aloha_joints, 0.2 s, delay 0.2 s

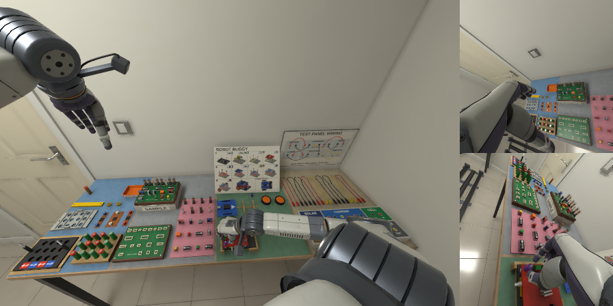R joints -8 55 -29 118 30 -42 19, 397 -240 89, 2 3 -100, 89 45 3, 9, tips 15 29 124, 15 64 126, 6 44 74, -10 40 66, -21 39 59. L joints 107 12 -74 78 68 -96 61, 613 -8 589, 0 0 -100, -100 0 0, 96, tips 15 12 123, 21 -106 124, 4 -106 125, -13 -107 122, -28 -104 102. Torso joints 859. Base. Camera 120 -53 788, 65 -50 -57, -61 -80 0
[1.860, 0.214, -1.290, 1.356, 1.186, -1.683, 1.072, 1.00, 0.015, 0.012, 0.123, 0.021, -0.106, 0.124, 0.004, -0.106, 0.125, -0.013, -0.107, 0.122, -0.028, -0.104, 0.102, -0.139, 0.951, -0.504, 2.057, 0.518, -0.727, 0.327, 0.10, 0.015, 0.029, 0.124, 0.015, 0.064, 0.126, 0.006, 0.044, 0.074, -0.010, 0.040, 0.066, -0.021, 0.039, 0.059, 0.859, 0.000, 0.000, 0.000]

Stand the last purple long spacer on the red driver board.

[1.860, 0.212, -1.291, 1.354, 1.185, -1.682, 1.071, 1.00, 0.015, 0.012, 0.123, 0.021, -0.106, 0.124, 0.004, -0.106, 0.125, -0.013, -0.107, 0.122, -0.028, -0.104, 0.102, -0.117, 1.083, -0.439, 2.011, 0.682, -0.677, 0.322, 0.10, 0.015, 0.029, 0.124, 0.015, 0.065, 0.126, 0.007, 0.044, 0.075, -0.010, 0.040, 0.065, -0.021, 0.039, 0.059, 0.859, 0.000, 0.000, 0.000]
